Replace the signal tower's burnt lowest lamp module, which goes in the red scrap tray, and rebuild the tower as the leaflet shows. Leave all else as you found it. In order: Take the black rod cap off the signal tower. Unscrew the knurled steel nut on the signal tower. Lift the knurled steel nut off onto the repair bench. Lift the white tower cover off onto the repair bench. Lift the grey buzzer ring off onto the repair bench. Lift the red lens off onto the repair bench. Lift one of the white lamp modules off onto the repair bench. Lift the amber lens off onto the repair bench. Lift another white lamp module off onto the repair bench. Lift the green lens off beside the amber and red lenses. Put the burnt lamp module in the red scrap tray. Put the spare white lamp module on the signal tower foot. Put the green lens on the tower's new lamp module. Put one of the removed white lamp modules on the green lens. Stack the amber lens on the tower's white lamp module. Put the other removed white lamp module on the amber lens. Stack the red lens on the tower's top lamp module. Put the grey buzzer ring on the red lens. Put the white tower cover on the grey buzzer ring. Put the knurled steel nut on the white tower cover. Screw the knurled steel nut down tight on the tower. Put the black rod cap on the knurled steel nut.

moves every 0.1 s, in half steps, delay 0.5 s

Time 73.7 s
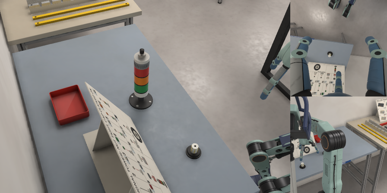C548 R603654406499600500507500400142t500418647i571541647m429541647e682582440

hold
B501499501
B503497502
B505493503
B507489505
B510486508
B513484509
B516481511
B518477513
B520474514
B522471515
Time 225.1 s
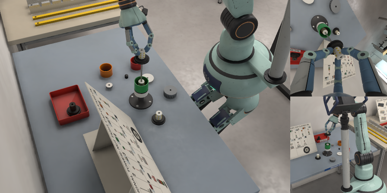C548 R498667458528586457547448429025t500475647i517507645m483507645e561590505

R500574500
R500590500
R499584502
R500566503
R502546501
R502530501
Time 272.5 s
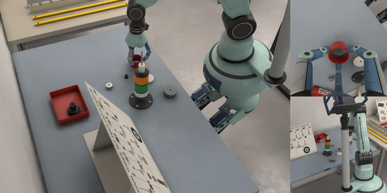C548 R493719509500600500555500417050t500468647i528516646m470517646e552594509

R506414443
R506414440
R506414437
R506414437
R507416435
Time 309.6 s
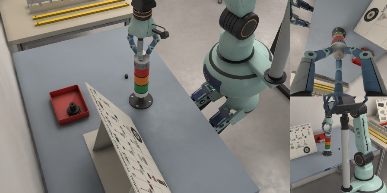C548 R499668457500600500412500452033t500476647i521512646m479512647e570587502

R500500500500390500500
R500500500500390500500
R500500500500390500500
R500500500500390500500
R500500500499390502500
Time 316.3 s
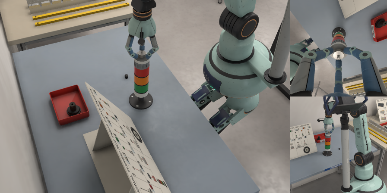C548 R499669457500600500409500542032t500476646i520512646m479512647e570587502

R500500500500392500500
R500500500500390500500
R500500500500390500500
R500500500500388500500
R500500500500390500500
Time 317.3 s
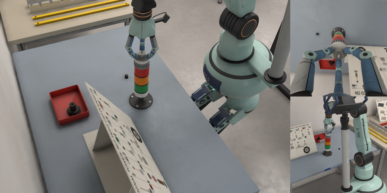C548 R499669457500600500498500400033t500476646i521512646m479512647e570587502

R500500500497388500500
R500500500499396502500
R500500500500434500500
R500500500500478500500
hold
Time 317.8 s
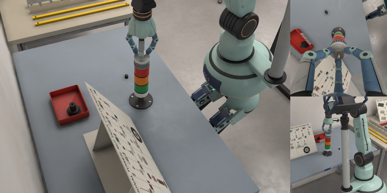C548 R499669457500600501590500457033t500476646i521512646m479512647e570587502

hold
Rt500505500i496498500m504498500
R500500500500502500500
R500500500500504500500t500505500i496498500m504498500
R500500500500510500500i496498500m504498500
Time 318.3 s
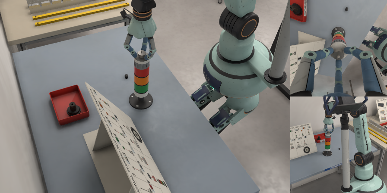C548 R499669457500600500596500526033t500476646i521512646m479512647e570587502

R500500500500528500500t500503499i496498499m504498499
R500500500500550500500t500508496i489494494m510494494
R500500500500578500500t500514493i482491490m517489490
R500500500501600498500t500515493i481490489m518488489
R500500500501610498500i481491490
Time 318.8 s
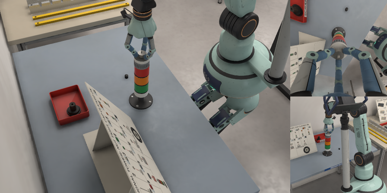C548 R499669457500600500597500525026t500480647i519510647m482511647e570587502

R500498500500610500500m517488490
R500498500502610501500
R500500500501614498500
R500500500501612498500
R500498500500612500500
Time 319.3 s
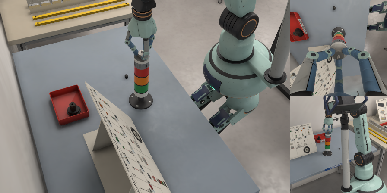C548 R499669457500600500595500468022t500481646i517509646m484510646e570587502

R500498500500612500500
R500500500500614500500
R498500499501610498500
R500498500501610498500m516487490
R500500500500612500500
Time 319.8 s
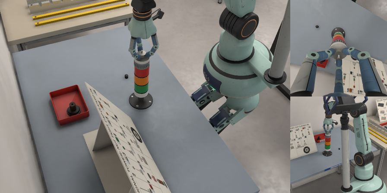C548 R499669457500600500531500405022t500482646i517509646m484510646e570587502

R500500500502612501500
R499498502500610500500
R499500502500610500500
R500500500500612500500
R500500500501610498500
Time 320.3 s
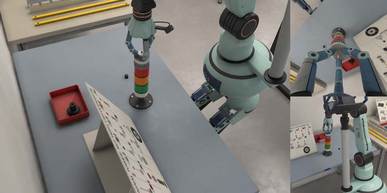C548 R499669457500600500433500426022t500481646i517509646m484510646e570587502

R500500500501612498500
R500500500500610500500
R500500500502610501500
R500500500502614501500
R500500500500612500500
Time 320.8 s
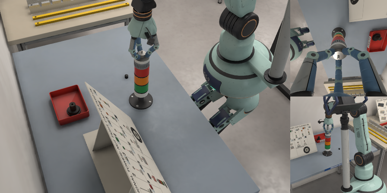C548 R499669457500600500405500530022t500481646i517509646m484510646e570587502

R500500500500612500500
R500500500500610500500
R500500500500602500500
R500500500501566498500
R501500498501524498500
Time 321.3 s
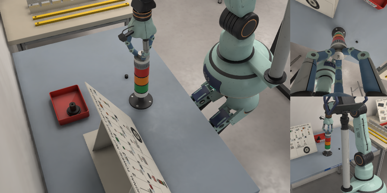C548 R499669457500600500479500598022t500481646i517509646m483510646e569587502

Rt500512494i485493492m514489491
Rt500510495i487494493m512489493
Rt500508496i489495495m510492495
R500500500500496500500t500503499i496498499m503497499
R500498500500488500500t500499500i501500500m499501500
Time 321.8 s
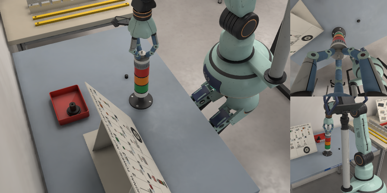C548 R499669457500600500563500577022t500481646i517509646m483510646e570587502

R500500500500470500500t500497500i503501500m498502500
R501500498500450500500t500497500i503502500m497502500
R500500500499422502500
R500500500499400502500i501501500m499501500
R500500500500390500500t500499500m499500500
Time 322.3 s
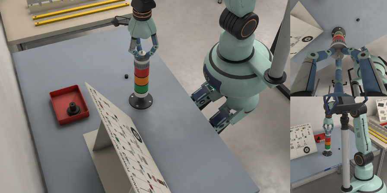C548 R499669457500600500563500578024t500480646i517510646m483510647e570587502

R500500500500388500500t500499500m499500500
R500500500500388500500t500499500i501501500
R500500500498388499500t500499500
R500500500498388499500
R499500502499388502500
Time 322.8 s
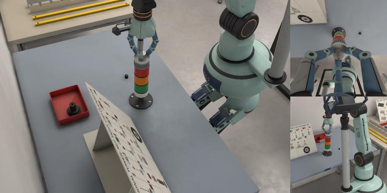C548 R499669457500600500502500600031t500477646i520512646m480512647e570587502

R500500500499388502500
R500500500500388500500
R500500500500386500500
R500500500500388500500
R500500500500390500500
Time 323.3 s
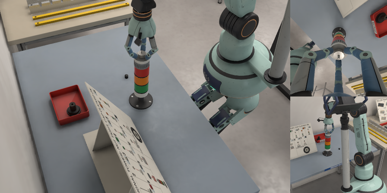C548 R499669457500600500414500551033t500476646i521512646m479512647e570587502

R500500500500390500500
R500500500500390500500
R500500500500390500500
R500500500500390500500
R500500500500388500500
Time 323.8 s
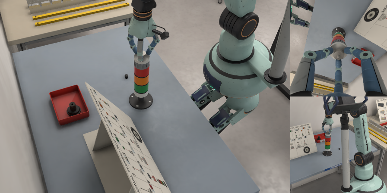C548 R499669457500600500408500460033t500476646i521512646m479512647e570587502

R500500500500388500500
R500500500500390500500
R500500500500388500500
R500500500498386499500
R500500500498390499500
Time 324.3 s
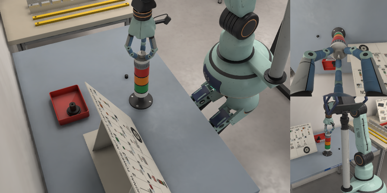C548 R499669457500600500499500400033t500476646i521512646m479512647e570587502

R500500500499388502500
R500500500499388502500
R500500500499396502500
R500500500500436500500
R500500500500478500500
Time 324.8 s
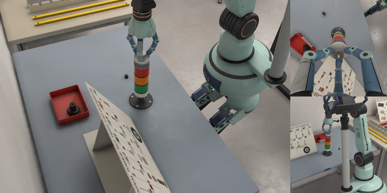C548 R499669457501600500585499448033t500476646i521512646m479512647e569587502

R500500500500496500500
hold
Rt500505500i496498500m505498500
hold
R500500500500502500500i496498500m505498500
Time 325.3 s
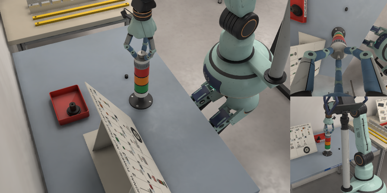C548 R499669457500600500597500526033t500476646i521512646m479512647e570587502

R500500500500504500500t500499500i496497500m505497500
R500500500500510500500t500501500i499499500m502498499
R500500500500528500500t500507497i492495496m509495495
R500500500500550500500t500513495i485492492m516491491
R500500500500578500500t500516493i480490489m519488488
R500500500500600500500
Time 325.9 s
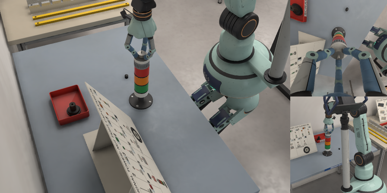C548 R499669457500600500597500526026t500479647i518511647m482511647e570587502

R500500500501610498500i481492490
R500500500501612498500m518487489
R500500500501610498500
R500500500500610500500
R500500500502610501500
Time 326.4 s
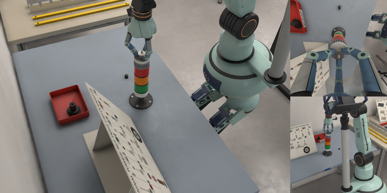C548 R499669457500600500599500489022t500481646i518508646m484510646e570587502

R500500500503612500500
R500500500501612498500i480493490
R500500500500612500500
R500500500500612500500
R500500500500612500500
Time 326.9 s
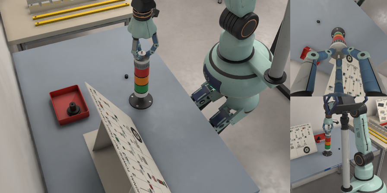C548 R499669457500600500541500409022t500481646i517508646m484510646e570587502

R500500500500612500500
R500500500500612500500
R499500502500610500500
R499500502500610500500
R500500500500610500500t500514493i480494489m518488489
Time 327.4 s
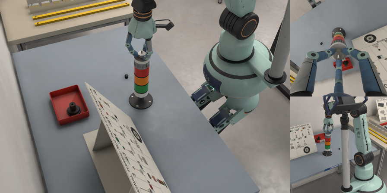C548 R499669457500600500442500419022t500481646i517509646m484510646e570587502

R500500500501612498500
R500500500501612498500
R499500502500614500500
R500500503502612501500
R502500501502610501500
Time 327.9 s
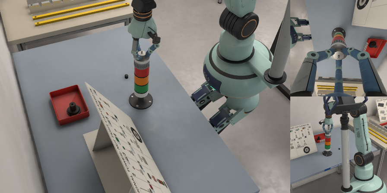C548 R499669457500600500400500510022t500481646i517509646m484510646e570587502

R502500501500612500500
R502500501500612500500
R502500501501610498500
R502500501501604498500i481494490
R500500500500566500500
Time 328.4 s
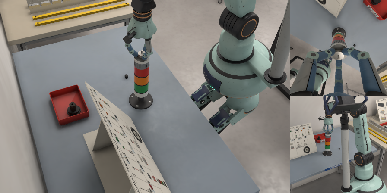C548 R499669457500600500458500591022t500481646i516509646m484510646e569587502

R501500498502524501500
hold
R501500498500500500500
Rt500510495i486495493m514491492
R502498501500496500500t500503499i495498498m505497498
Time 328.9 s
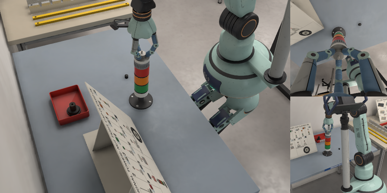C548 R499669457500600500556500583022t500481646i516509646m483510646e569587502

R502498501500488500500t500499500i501500500m499500500
R501500498500470500500t500497500i503502500m497502500
R501500498500450500500t500497500
R500500500500424500500
R500500500499400502500m499501500
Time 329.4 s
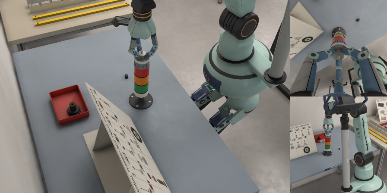C548 R499669457500600500564500576022t500482646i516510646m483510646e569587502

R500500500497390500500t500499500i501500500m499501500
R500500500498388499500t500499500i501500501
R499500502500388500500t500499500i501500501m499500500
R500500500500388500500t500499500i501500500
R500500500500392500500i501500500
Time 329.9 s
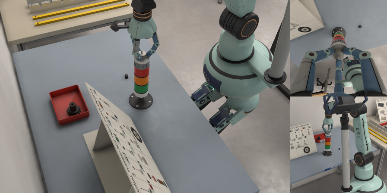C548 R499669457500600500531500595029t500477646i519512646m480512647e569587502

R500500500499390502500
R500500500499390502500
R500500500500390500500
R500500500500388500500
R500500500498388499500
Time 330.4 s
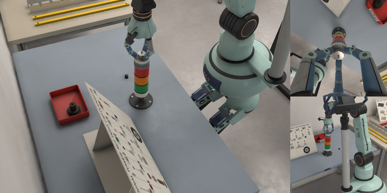C548 R499669457500600500442500581032t500476646i520512647m479512647e570587502

R500500500500386500500
R500500500500390500500
R500500500500388500500
R500500500500390500500
R500500500500390500500
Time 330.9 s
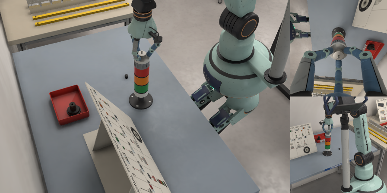C548 R499669457499600500402499481032t500476646i521512646m479512647e570587502

R500500500500390500500
R500500500500388500500
R500500500500388500500
R500500500497390500500
R500500500497388500500
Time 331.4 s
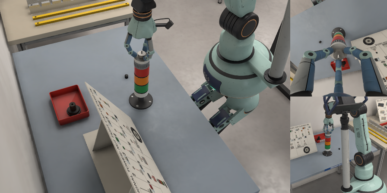C548 R499669457500600500468500405032t500476646i521512646m479512647e570587502

R500500500500390500500
R500500500500388500500
R500500500499388502500
R500500500499398502500
R500500500500434500500
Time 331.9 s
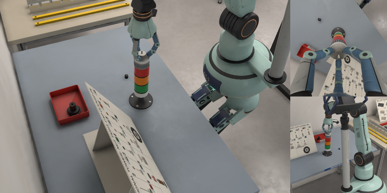C548 R499669457500600500566500425032t500476646i521512646m479512647e570587502

R500500500500476500500
hold
hold
Rt500504500i496498500m505497500
hold
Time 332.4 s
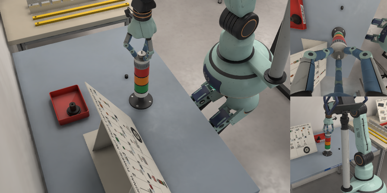C548 R499669457500600500599500516032t500476646i521512646m479512647e570587502

R500500500500504500500t500504500i496498500
R500500500500510500500t500499500i496498500
R500500500500528500500t500503499i496498498m505497498
R500500500500552500500t500510496i488493494m513492493
R500500500500580500500t500513495i484492491m516490491
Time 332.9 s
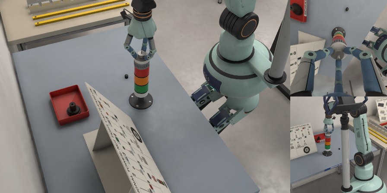C548 R499669457500600500596500527032t500476646i521512647m479512647e570587502

R500500500501598498500
R500500500501610498500t500511495i483493492m516489491
R500500500500612500500t500513494i481493490m518488489
R500498500502610501500t500514493i479492489m520487488
R500498500501614498500t500515493i478491488m521486487
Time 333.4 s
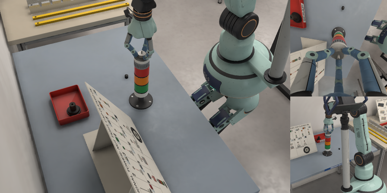C548 R499669457500600500599500511025t500479646i518509647m483510647e570587502

R500498500501610498500
R500498500500612500500
R500498500500612500500
R500498500500612500500
R500498500501612498500
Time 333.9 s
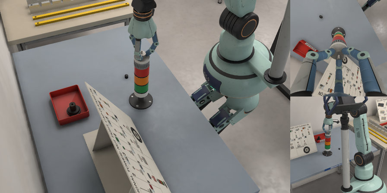C548 R499669457500600500559500419022t500481646i517508646m484510646e570587502

R500498500501610498500i478493488
R500498500500612500500
R500498500500612500500t500513494i480494490m518487489
R500498500500612500500t500510496i484497493m514489492
R500498500500612500500t500510495
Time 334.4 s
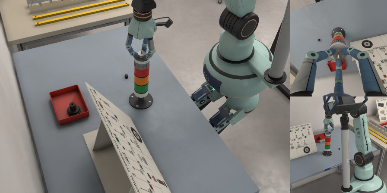C548 R499669457500600500459500409022t500481646i517508646m484510646e570587502

R500498500500612500500i483498492
R500498500500614500500m514488491
R500498500501610498500
R500498500501612498500t500511495i480498491m516485490
R499498502500612500500t500513494i477497489m517483488
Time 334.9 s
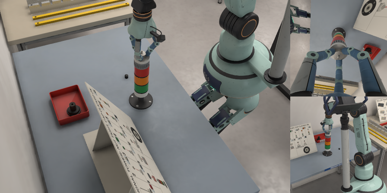C548 R499669457500600500402500479022t500481646i517508646m485511646e570587502

R500498500502608501500t500514493i475497488m519482486
R502498501502584501500m519481486
R502498501500556500500i475498488m518481486
R500500500500496500500i474499488m518480486
hold
